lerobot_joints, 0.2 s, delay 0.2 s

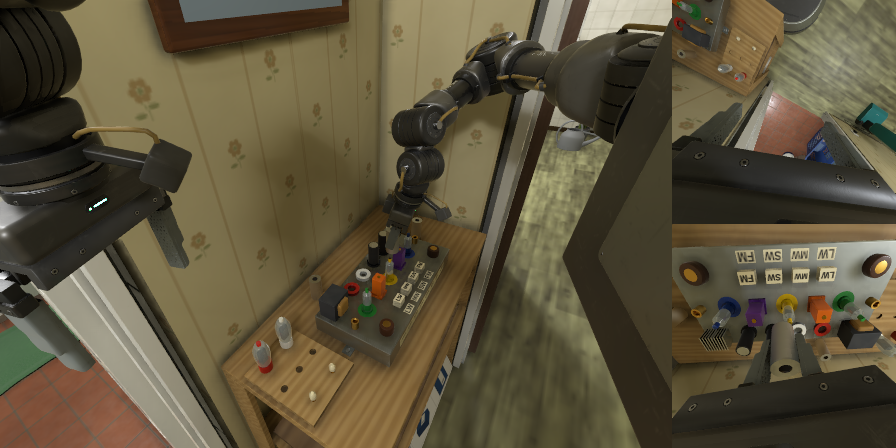R joints 81 74 -107 129 -63 -29 145, 376 -429 175, 24 -3 -97, 10 99 0, 31. L joints 121 3 -111 78 -78 34 163, 559 63 453, 0 0 -100, 0 100 0, 110. Torso joints 876. Base. Camera 308 203 671, 26 -78 -58, -96 -28 -6
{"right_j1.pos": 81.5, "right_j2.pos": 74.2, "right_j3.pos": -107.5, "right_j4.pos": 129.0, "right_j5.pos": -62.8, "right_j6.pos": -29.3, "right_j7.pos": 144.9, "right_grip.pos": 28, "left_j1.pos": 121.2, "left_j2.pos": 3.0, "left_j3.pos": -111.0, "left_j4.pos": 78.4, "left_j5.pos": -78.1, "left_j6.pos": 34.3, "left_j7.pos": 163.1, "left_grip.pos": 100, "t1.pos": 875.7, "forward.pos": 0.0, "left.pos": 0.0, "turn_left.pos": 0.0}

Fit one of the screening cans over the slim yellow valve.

{"right_j1.pos": 79.6, "right_j2.pos": 72.0, "right_j3.pos": -107.5, "right_j4.pos": 128.4, "right_j5.pos": -61.0, "right_j6.pos": -30.6, "right_j7.pos": 141.9, "right_grip.pos": 0, "left_j1.pos": 121.2, "left_j2.pos": 3.2, "left_j3.pos": -111.0, "left_j4.pos": 78.5, "left_j5.pos": -78.0, "left_j6.pos": 34.2, "left_j7.pos": 163.2, "left_grip.pos": 100, "t1.pos": 875.7, "forward.pos": 0.0, "left.pos": 0.0, "turn_left.pos": 0.0}
